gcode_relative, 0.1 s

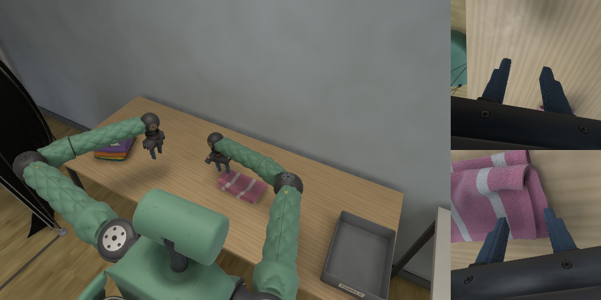R 793 292 75, 0 -24 -97, -2 97 -24, 46. L 590 569 241, 0 0 -100, 100 1 0, 38. Base. Camera -189 -260 1332, 63 35 -70, 49 -87 1

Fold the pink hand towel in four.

T1 G91 G1 X1.0 Y-0.7 Z-8.4 A0.9 B-0.1 C0.0 S51.8
